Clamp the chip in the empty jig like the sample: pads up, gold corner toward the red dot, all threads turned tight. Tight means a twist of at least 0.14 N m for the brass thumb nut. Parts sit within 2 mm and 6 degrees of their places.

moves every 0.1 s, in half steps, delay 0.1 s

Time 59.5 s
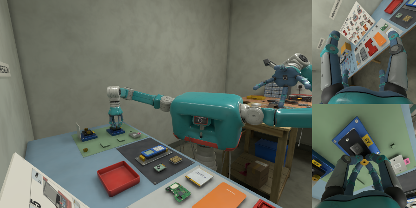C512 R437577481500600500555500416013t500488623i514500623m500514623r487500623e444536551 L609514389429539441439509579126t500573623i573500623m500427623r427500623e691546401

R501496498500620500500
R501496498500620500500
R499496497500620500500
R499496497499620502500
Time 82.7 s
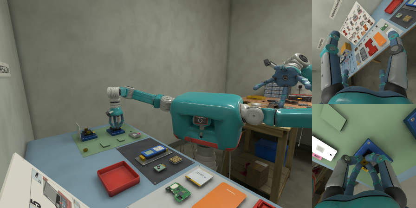C512 R437578481501600500448500585012t500488622i513500622m500514623r487500623e445534551 L609514389429539441439509579126t500573623i573500623m500427623r427500623e691546401

hold
Rt500514491i480500487m501479487r521500487
Rt500505498i493500497m500492497r508500497
Rt500499500i501500500m500501500r499500500
Rt500498500i502500500m500502500r498500500
Rt500497499i503500499m500503499r498500499
R500496500t500497499i504500500m500504499r497500499
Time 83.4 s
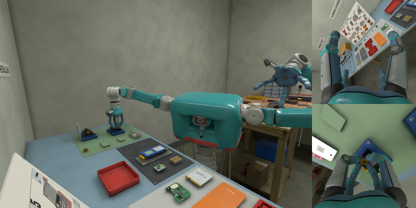C512 R437577481500600500448500585017t500486623i515500623m500516623r485500624e445534551 L609514389429539441439509579126t500573623i573500623m500427623r427500623e691546401

Rt500492500i507500500m500507500r492500499
Ri506500501r492500500
Ri505500501r495500500
hold
